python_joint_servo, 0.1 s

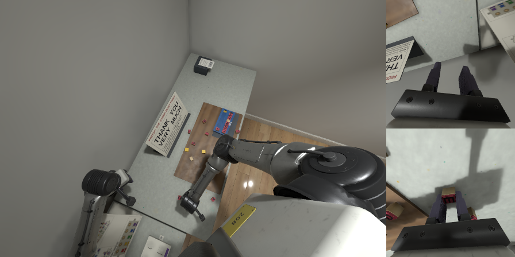R joints 29 6 -116 80 27 -64 96, 150 28 24, 0 0 -100, -17 99 0, 23. L joints 22 34 -43 115 41 -105 51, 400 190 298, 0 0 -100, 0 100 0, 40. Torso joints 723. Base. Head -40 69. Camera 203 -36 966, 28 -23 -93, -64 -77 0
right.servo_j([0.514, 0.101, -2.025, 1.390, 0.471, -1.111, 1.679])
right.gripper.move(0.023)
left.servo_j([0.386, 0.595, -0.755, 2.013, 0.716, -1.828, 0.893])
left.gripper.move(0.040)
torso.move(0.723)
base.move(0.000, 0.000, 0.000)
head.move(-0.694, 1.199)

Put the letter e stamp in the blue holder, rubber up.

right.servo_j([0.561, 0.126, -2.033, 1.516, 0.485, -1.185, 1.720])
right.gripper.move(0.000)
left.servo_j([0.387, 0.594, -0.755, 2.015, 0.717, -1.831, 0.894])
torso.move(0.722)
